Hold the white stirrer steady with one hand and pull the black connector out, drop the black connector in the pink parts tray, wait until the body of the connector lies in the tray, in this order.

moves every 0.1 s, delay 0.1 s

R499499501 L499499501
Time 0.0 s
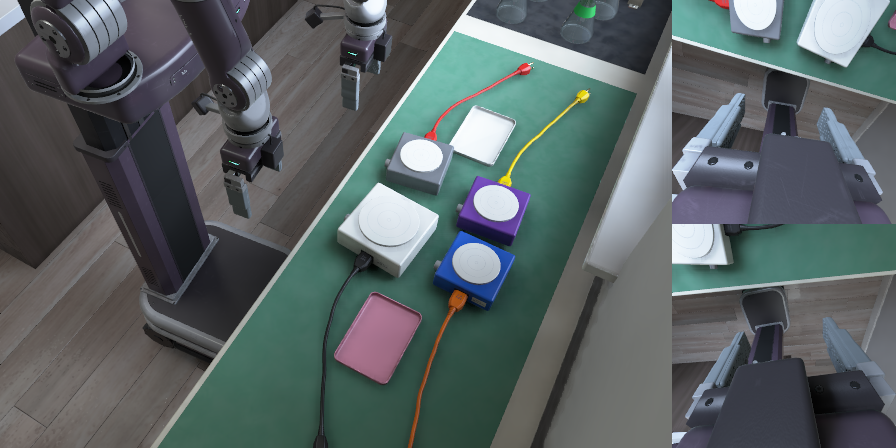C555 R470699406501600500458500409094e441581423 L514702466501600499458500409094e485586494

B505499500
B516497500
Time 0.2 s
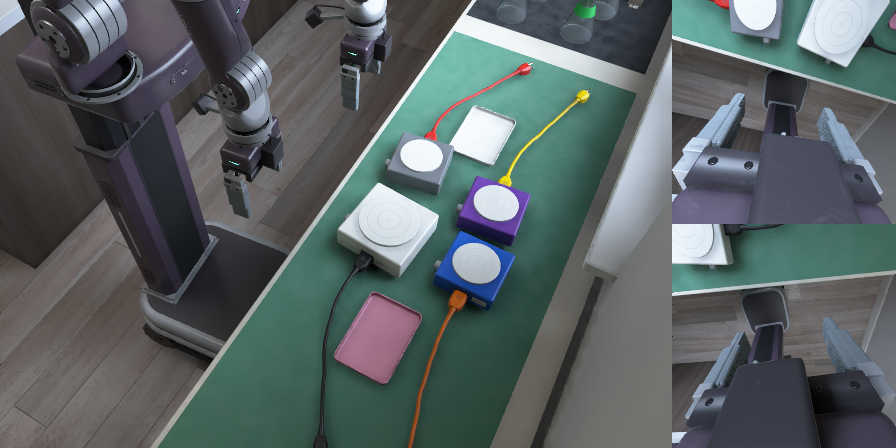C555 R470698406501600500458500409094e442581423 L514702466501600499458500409094e485586493

B526494500
B528493500
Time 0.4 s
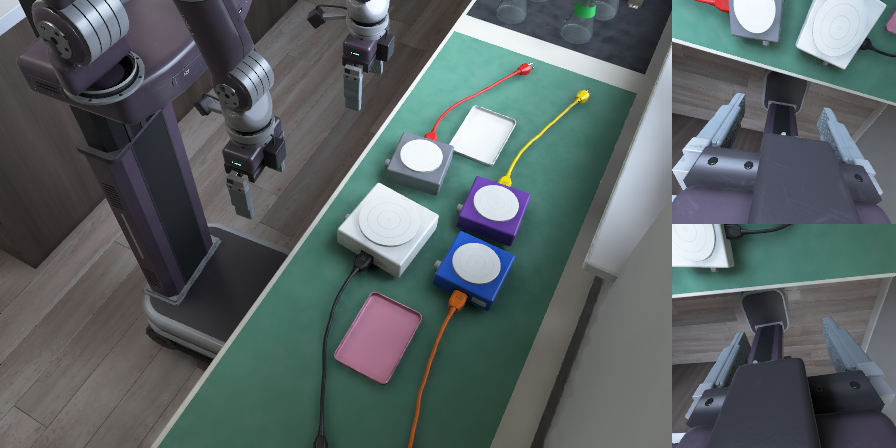C555 R474698404501600499458500409094e446581420 L517701464501600499458500409094e490586490

B520495500
hold
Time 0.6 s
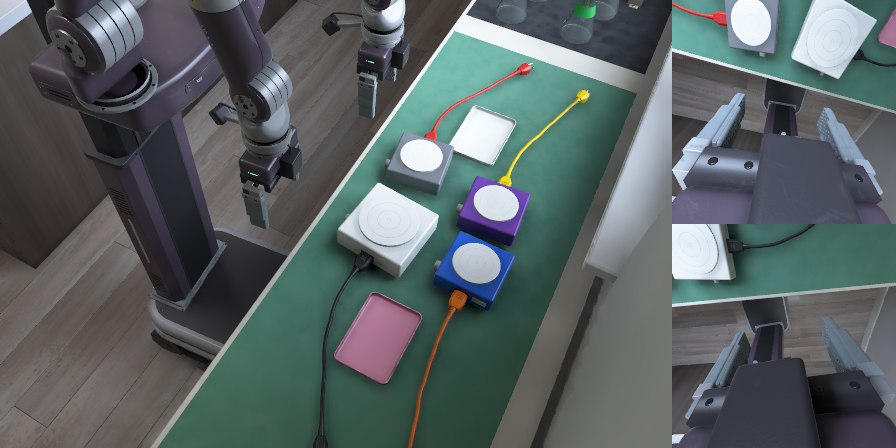C555 R479699400501600500458500409094e448581418 L522702460500600500458500409094e492586488

hold
hold
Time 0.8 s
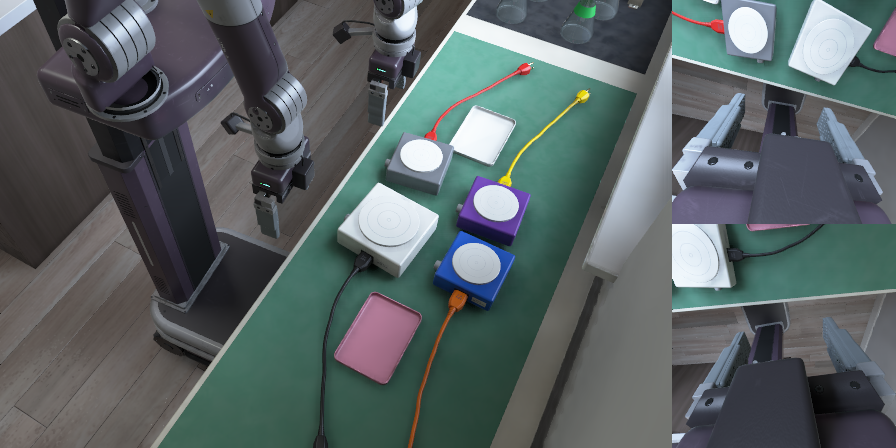C555 R481699398500600500458500409094e450581416 L524703458500600500458500409094e494586487

hold
hold
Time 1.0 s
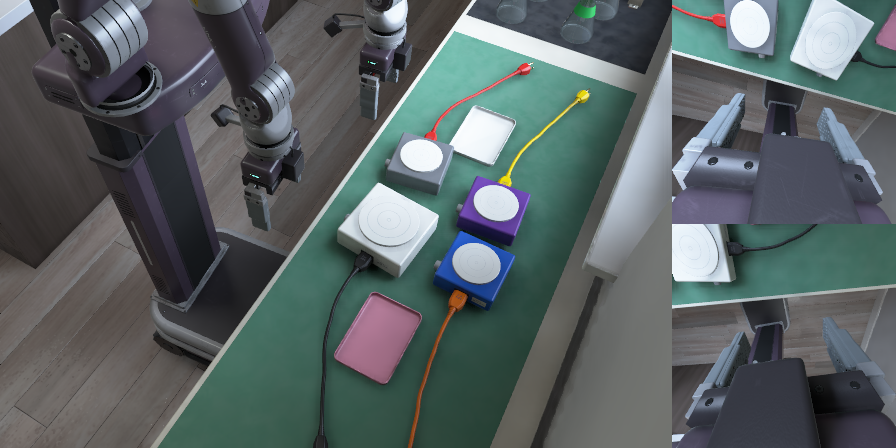C555 R477698401501600499458500409094e449580417 L521701461501600499458500409094e493586487

hold
hold
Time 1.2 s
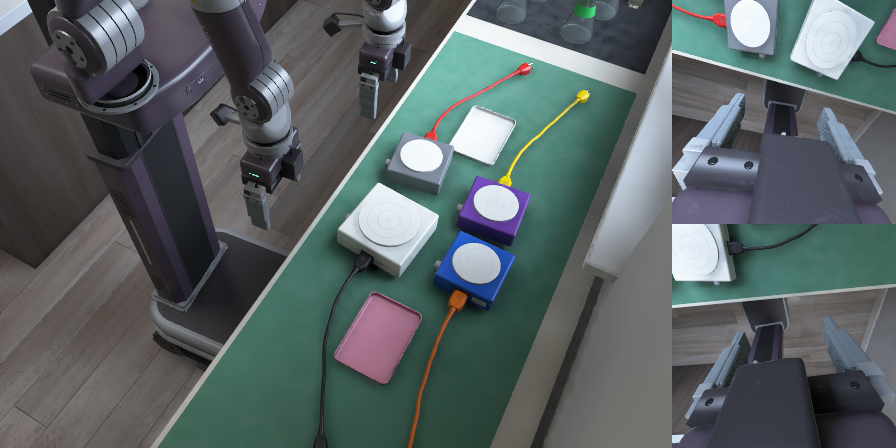C555 R478698400501600499458500409094e450581417 L522702460501600499458500409094e493586487

hold
hold
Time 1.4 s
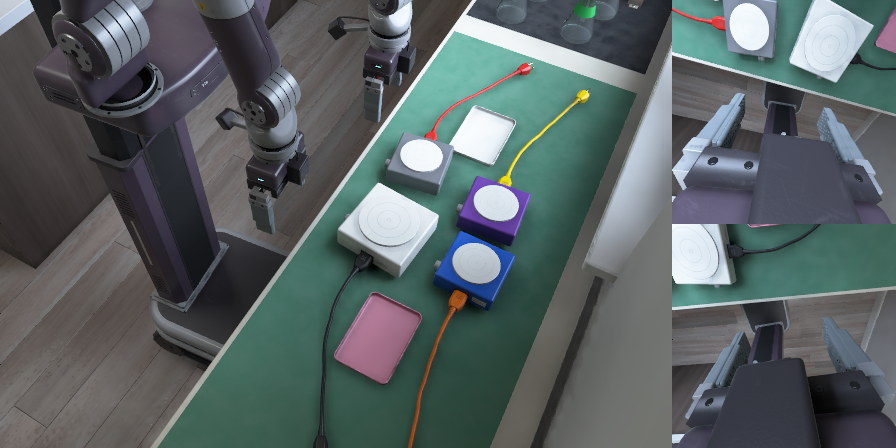C555 R480699399501600500458500409094e450581416 L523702459500600500458500409094e494586487

hold
R504504503500495500497 L501504498500506500495
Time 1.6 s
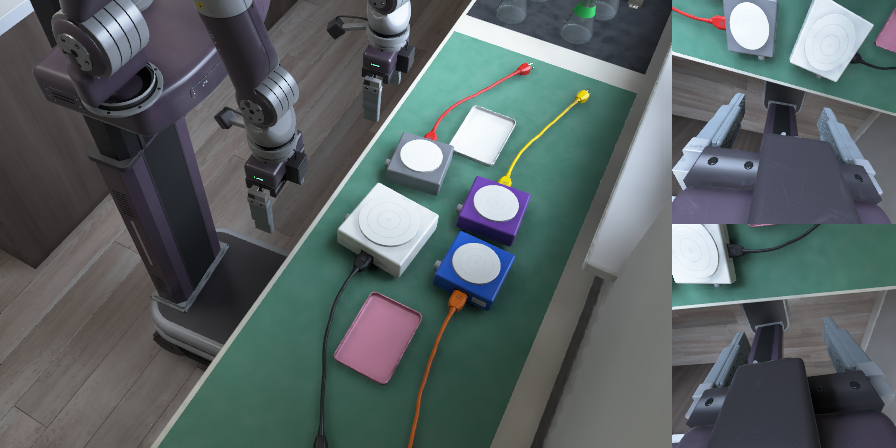C555 R479698400501600500458500409094e450581417 L522702460501600499458500409094e493586487

R512511504500490500490 L505510492500513500487
R519517505500485500500 L507515487500519500500
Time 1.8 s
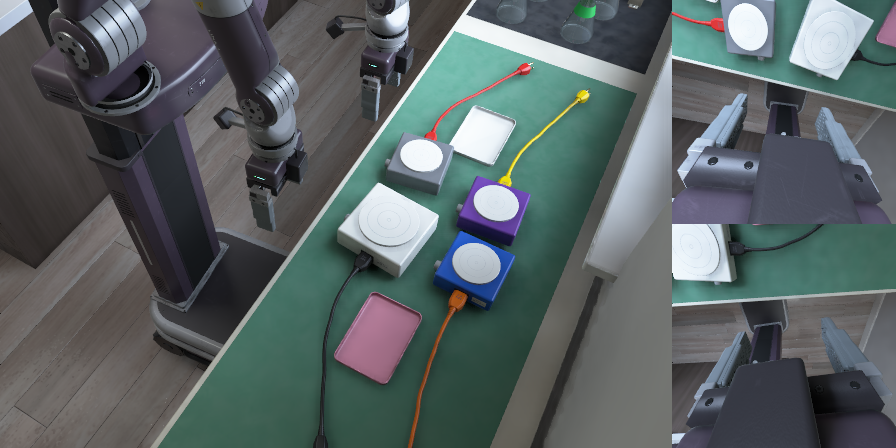C555 R481701401501600500465500406084e453583416 L523704458501600500450500413081e495588485

R522521507500481500493 L507518485500524500490
R523525509500478500500 L507521483500528500500
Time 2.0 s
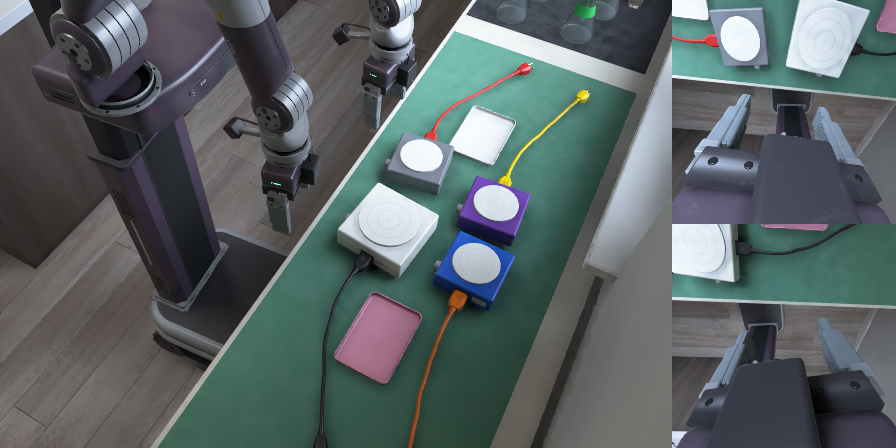C555 R486705402500600500478500402077e458586416 L525708455500600500435500424071e497592482

R523527510500477499492 L507523483499530500490
R524527510500476499500 L507524484499531500500
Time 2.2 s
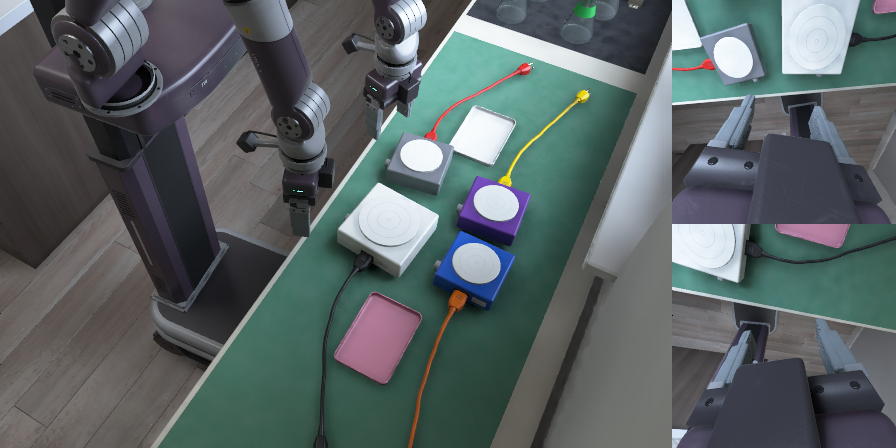C555 R491711403500600500495500400069e464592415 L527713451500600500420500440061e499597478

R525528510500475499493 L507525484499532500490
R524529509500475499500 L507526483499531499500
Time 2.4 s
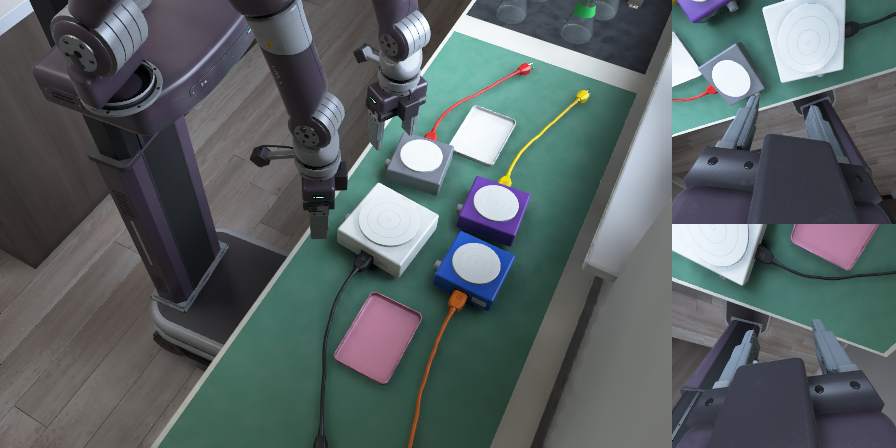C555 R496716405500600500509500400062e467595415 L528717448500600500411500455051e500600477

R524530508500476499492 L507526484499531499489
R522530508500476499500 L506526485499531500500
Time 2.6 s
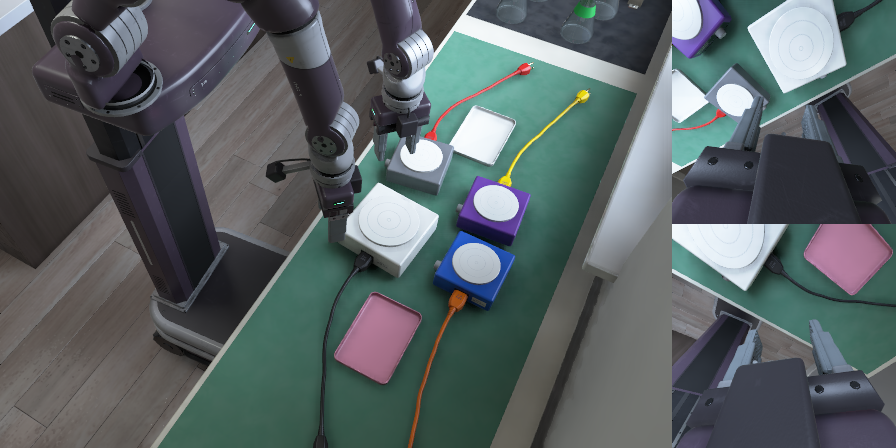C555 R501723407500600500527500404054e473601416 L529723444500600500403500477040e502606473

R521531508500475499500 L505527487500531500500
R520532508500475499500 L505528488499531499500
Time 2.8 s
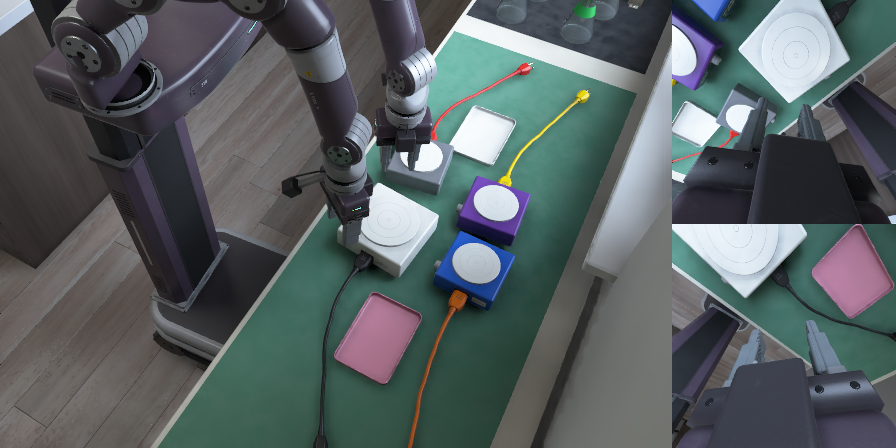C555 R507731408500600500548500413054e480611417 L531731440499600500400499506040e505615469

R517532507500476499500 L504528490499531499500
R513532505500478499500 L503527493499529499500
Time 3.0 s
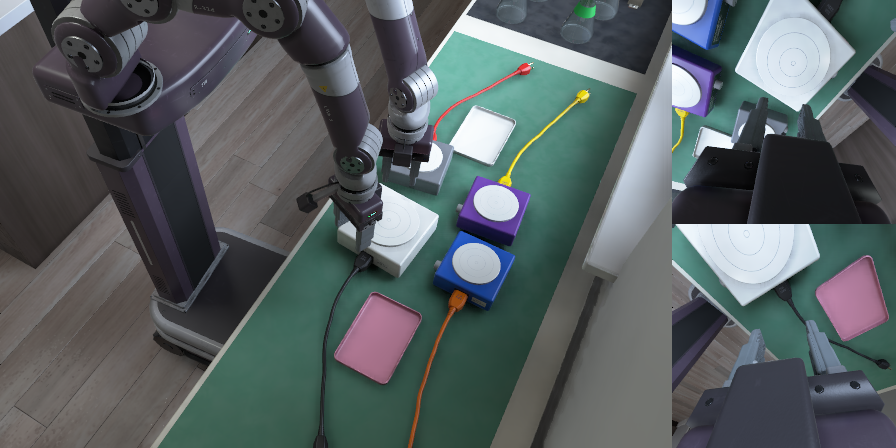C555 R510737410500600500560500420054e482615417 L532736438500600500403500523040e505619468

R510530504500480499500 L502524495499526500500
R505523503500484499500 L501519497499520500500
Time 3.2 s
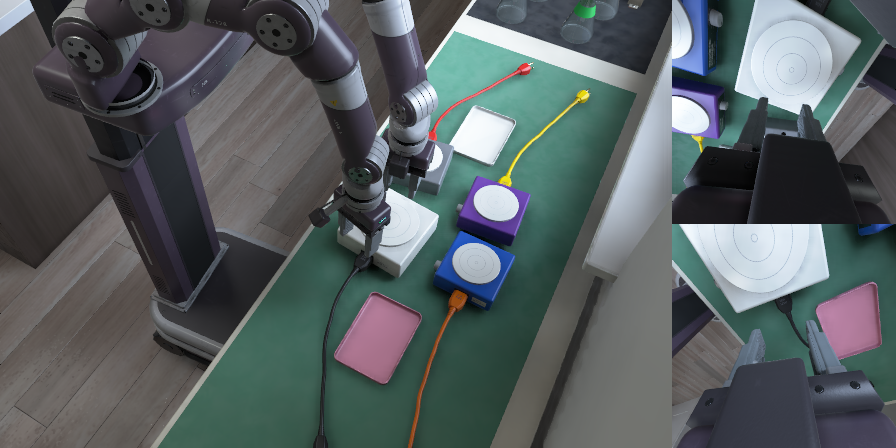C555 R513744410499600500572500430054e485622418 L532742437500600500410500544040e506625466

R502516502500489499500 L500513499499514499500
R500508501500494499500 L499507500500507499500
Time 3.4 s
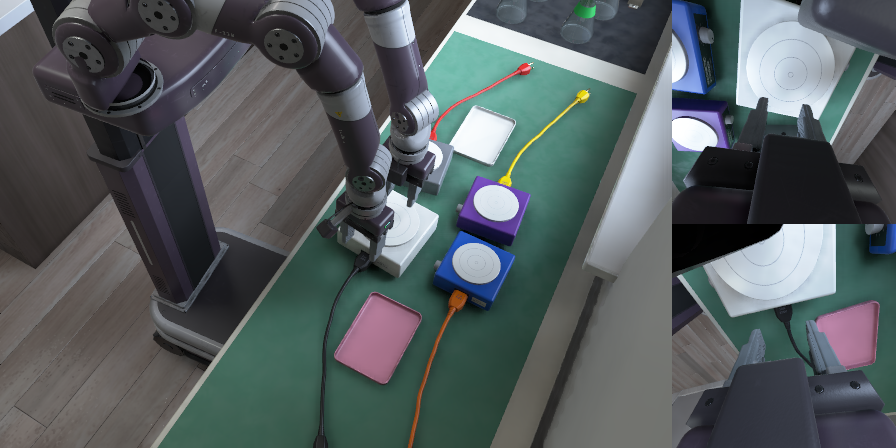C555 R514748411500600500579500439054e486627418 L533746436500600500417500555040e507629466

hold
hold
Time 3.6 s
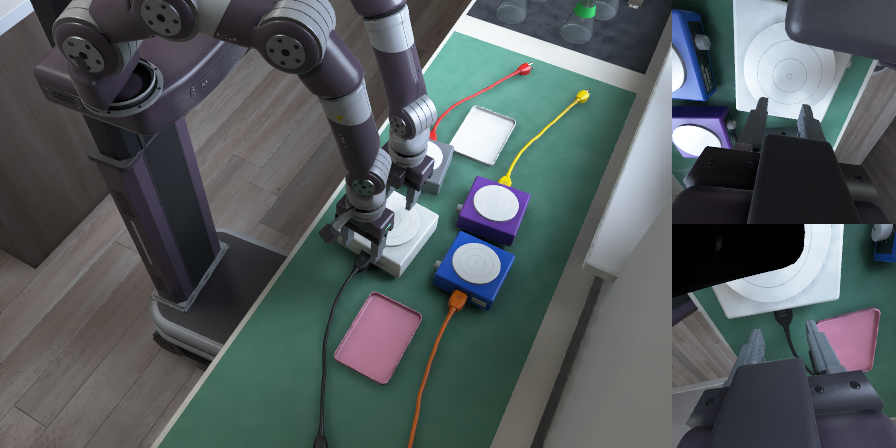C555 R514750411500600500581500441054e487629418 L533747436500600500419500559040e507631465

L499499501499500500500
hold
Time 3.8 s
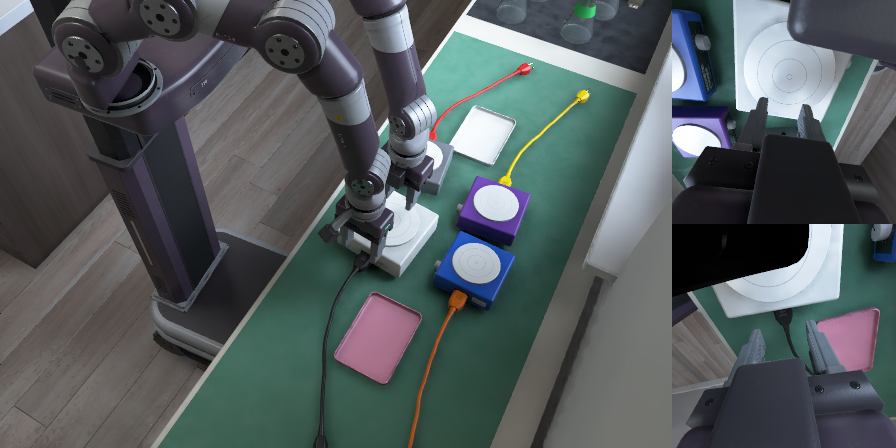C555 R514750411500600500581500441054e487629418 L533747436500600500419500559040e507631465

hold
hold
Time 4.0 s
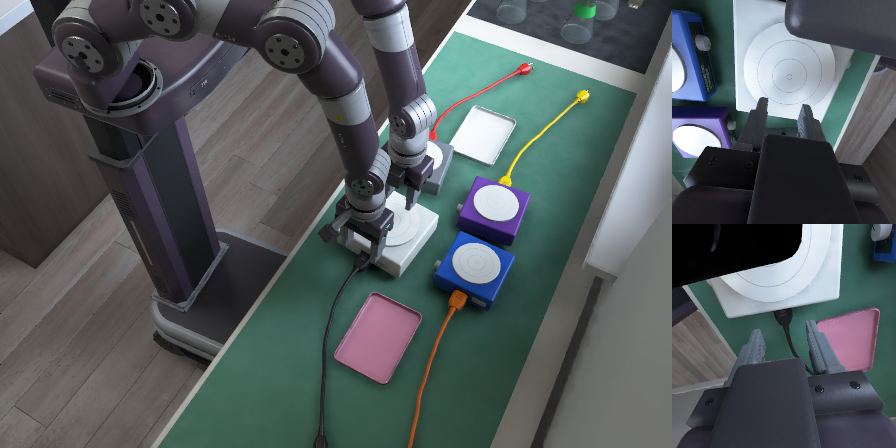C555 R514750411500600500581500441054e487629418 L533747436500600500419500559040e507631465

hold
L499498501
R499498501
hold
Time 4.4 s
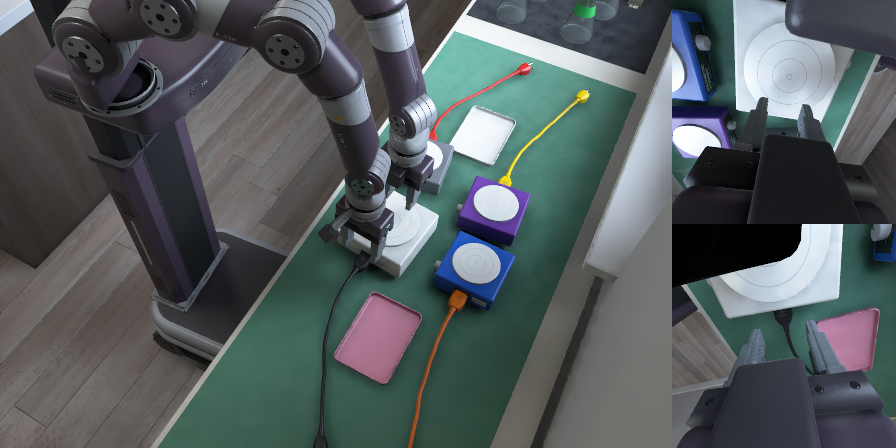C555 R514750411500600500581500441054e487629418 L533747436500600500419500559040e507630465

hold
L499499501
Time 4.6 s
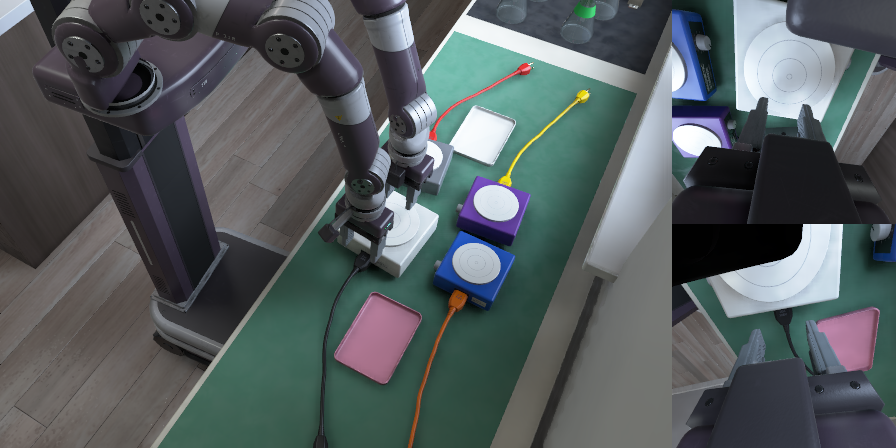C555 R514750411500600500581500441054e487629418 L533747436500600500419500559040e507630465

hold
R500504502500500500497 L499502501
R501512503 L498508500
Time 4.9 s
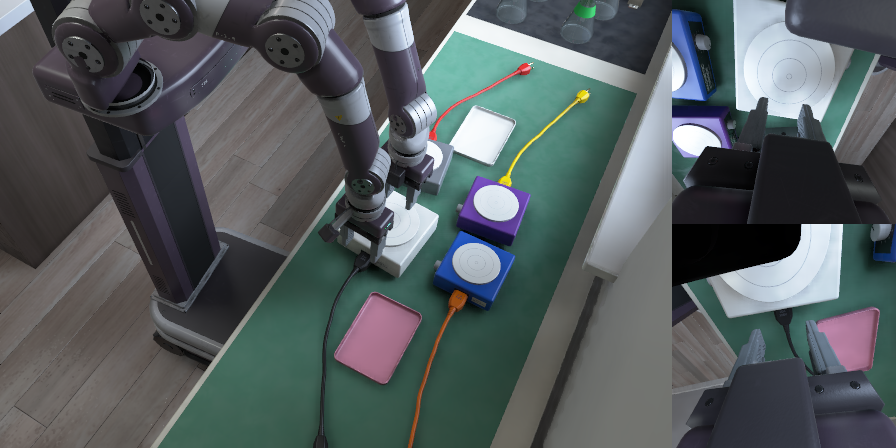C555 R514750411500600500581500441054e487630418 L533747436500600500419500559040e507631465

R501521503 L498513499
R501528502499499500497 L499516498
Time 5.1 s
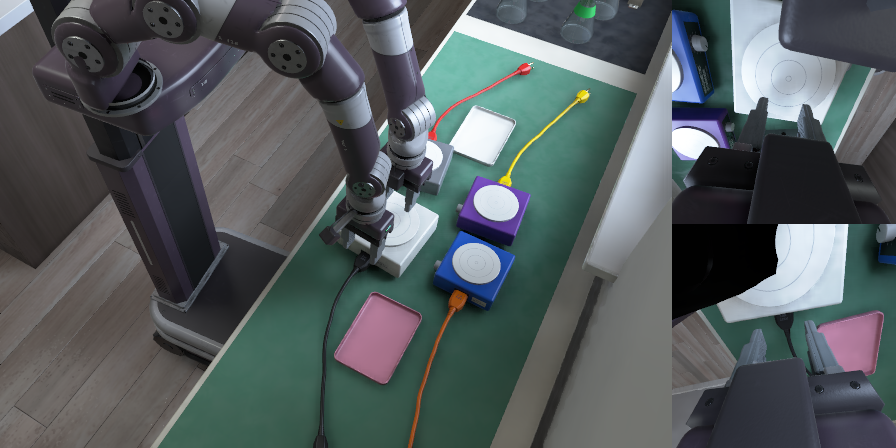C555 R515755412500600500581500441051e488634418 L532750436500600500419500559040e507634465

R500529502 L499516499
R499525502 L499513500
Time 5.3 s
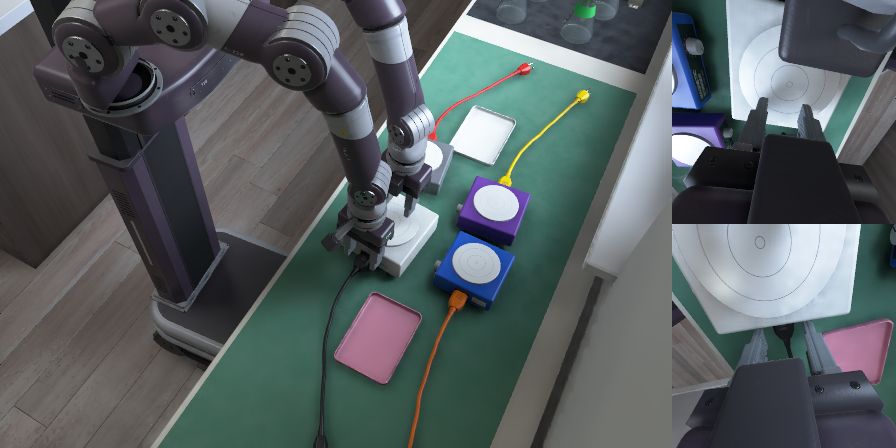C555 R515762412499600499581500442048e489641418 L532754436500600500419500559040e507637464

R499517501 L499509500
R499510501 L498507501
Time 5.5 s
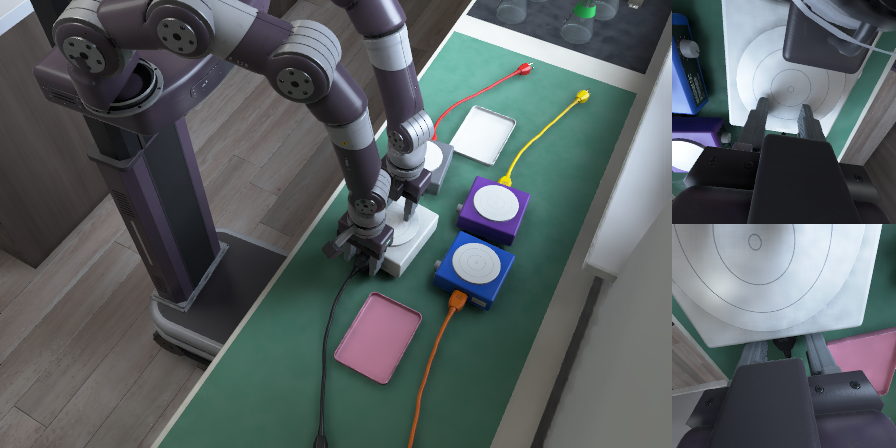C555 R515765412499600499581500442048e489643418 L533755435500600500419500559039e507639464

R500505500 L498508501501500500500
R500503500
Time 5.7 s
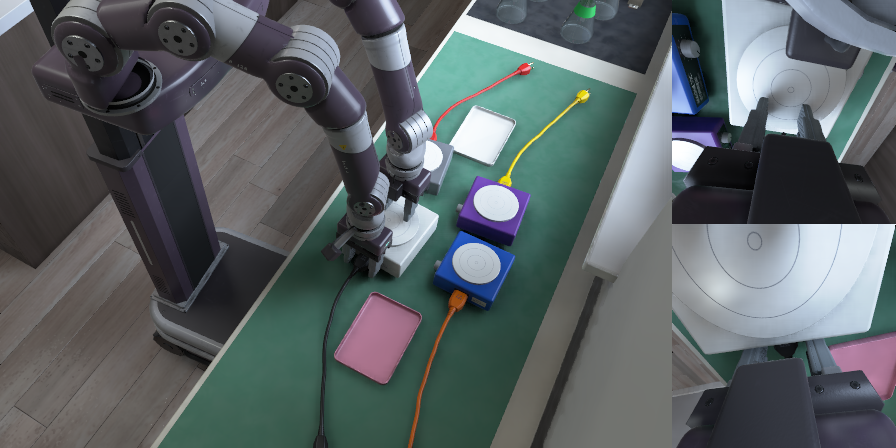C555 R515767412500600499581500442048e489646418 L532755435501600499419501559040e507639464

hold
hold
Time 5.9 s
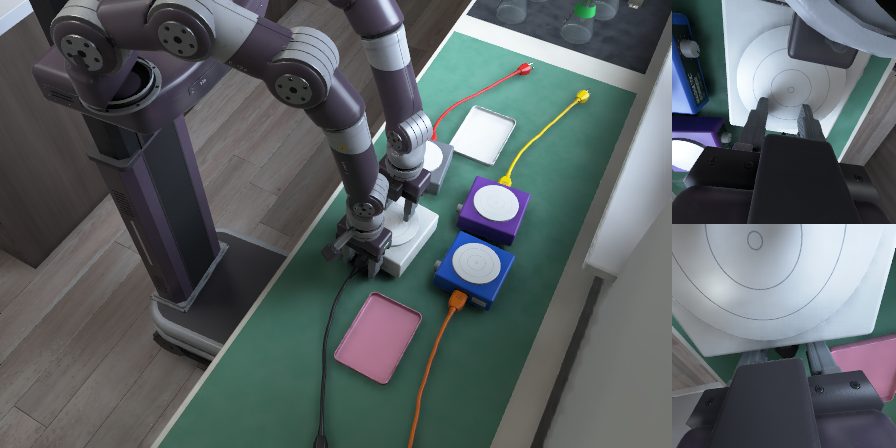C555 R515767412500600499581500442048e489647418 L532755435501600500419501558040e507639464

R500499500500499500460
R500499500500499500460
